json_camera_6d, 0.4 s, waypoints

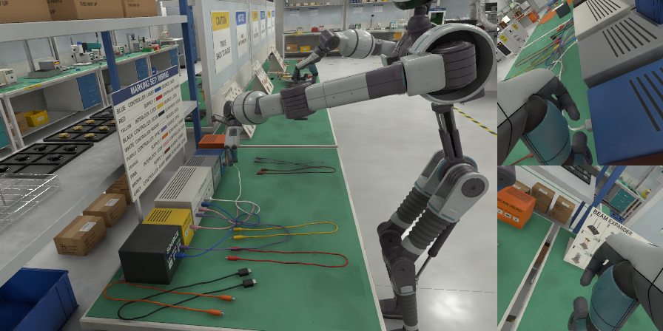R 293 -418 1822, 5 91 40, -95 -7 30, 10, tips 24 37 133, 26 80 135, 9 54 93. L -78 -6 1580, 1 93 37, -6 -37 93, 11, tips 24 -36 133, 26 -80 135, 9 -54 93. Base. Camera 675, -5 -91 -40
{"right": {"position": [0.293, -0.418, 1.822], "rotation": [-0.301, 0.401, -0.865, -0.952, -0.074, 0.297], "gripper": 0.010, "thumb": [0.024, 0.037, 0.133], "index": [0.026, 0.080, 0.135], "middle": [0.009, 0.054, 0.093]}, "left": {"position": [-0.078, -0.006, 1.580], "rotation": [-0.998, 0.032, -0.052, -0.060, -0.366, 0.929], "gripper": 0.011, "thumb": [0.024, -0.036, 0.133], "index": [0.026, -0.080, 0.135], "middle": [0.009, -0.054, 0.093]}, "base": [0.000, 0.000, 0.000]}

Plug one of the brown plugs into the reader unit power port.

{"right": {"position": [0.292, -0.416, 1.820], "rotation": [-0.310, 0.399, -0.863, -0.949, -0.078, 0.304], "gripper": 0.010, "thumb": [0.024, 0.037, 0.133], "index": [0.026, 0.080, 0.135], "middle": [0.009, 0.054, 0.093]}, "left": {"position": [-0.020, -0.040, 1.547], "rotation": [-0.999, 0.051, -0.016, -0.035, -0.402, 0.915], "gripper": 0.010, "thumb": [0.024, -0.036, 0.133], "index": [0.026, -0.080, 0.135], "middle": [0.009, -0.054, 0.093]}, "base": [0.000, 0.000, 0.000]}
